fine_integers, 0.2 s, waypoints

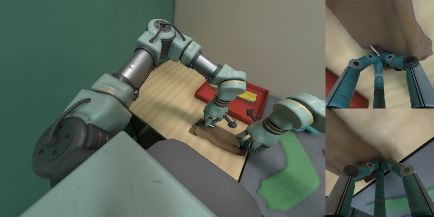R 453 -112 16, 0 0 -100, 26 -97 0, 6, tips 0 -11 147, 9 5 146, -9 5 146. L 455 60 18, 0 0 -100, -100 1 0, 2, tips 0 12 145, 3 -5 146, -7 -6 143. Base. Camera 85 49 482, 49 41 -77, 64 -77 0
45313,-11231,1589,-31121,-4090,9,566,0,-1084,14691,927,537,14628,-946,549,14650,45457,6036,1756,22139,-22255,7,163,0,1176,14505,315,-465,14597,-663,-619,14340,0,0,0

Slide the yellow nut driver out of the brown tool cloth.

45321,-11235,1514,-31119,-4087,7,614,0,-1189,14719,911,540,14630,-946,549,14750,45423,6034,1932,22155,-22247,-4,2363,0,-1181,12996,-2483,1464,11831,1709,953,12279,0,2,2
